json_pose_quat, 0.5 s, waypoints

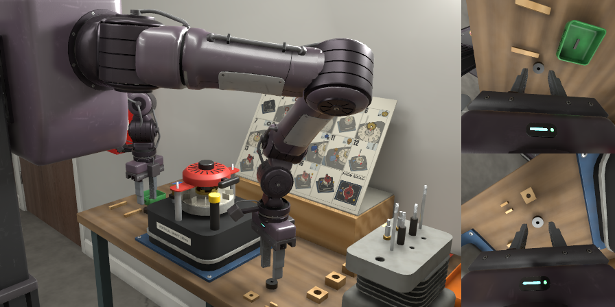R 376 -256 53, 0 0 -100, 36 93 0, 42. L 420 259 52, 0 0 -100, 99 16 0, 40. Base. Camera -332 -818 598, 68 66 -30, 70 -72 0
{"right": {"position": [0.376, -0.256, 0.053], "rotation": [0.002, -0.184, -0.983, -0.001], "gripper": 0.042}, "left": {"position": [0.420, 0.259, 0.052], "rotation": [0.001, 0.650, 0.760, 0.002], "gripper": 0.040}, "base": [0.000, 0.000, 0.000]}

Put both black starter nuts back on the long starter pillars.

{"right": {"position": [0.376, -0.256, 0.018], "rotation": [0.000, -0.183, -0.983, 0.001]}, "left": {"position": [0.421, 0.259, 0.017], "rotation": [0.000, 0.650, 0.760, -0.002]}}
